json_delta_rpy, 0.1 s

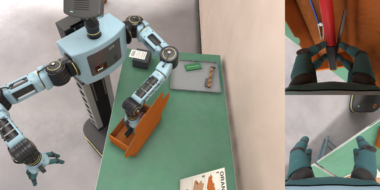R 329 -519 242, 0 0 -100, 0 100 0, 112, tips 19 -66 131, 19 66 131, -19 66 131, -19 -66 131. L 393 -77 117, 0 0 -100, 100 2 0, 26, tips 18 22 130, 19 -21 130, -19 -18 130, -19 16 129. Base. Camera 826 -413 1220, -42 39 -82, 69 73 0

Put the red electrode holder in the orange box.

{"left": {"position": {"x": 0.4, "y": 0.0, "z": -15.8}, "grip": 0.10}}
